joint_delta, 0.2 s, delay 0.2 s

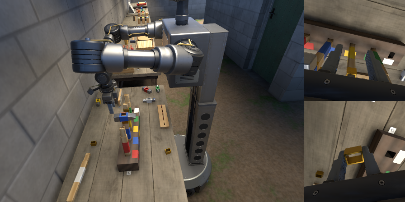R joints 92 4 -111 89 -69 2 55, 507 -42 177, 1 0 -100, -86 -50 -1, 31. L joints 106 24 -116 119 -66 4 4, 449 172 254, 0 -1 -100, 1 -100 1, 46. Torso joints 780. Base. Camera 235 891 818, -1 -80 -59, -100 5 -5

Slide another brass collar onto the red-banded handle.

R603453535620487569802470 L409483466295532486332500 B500500500
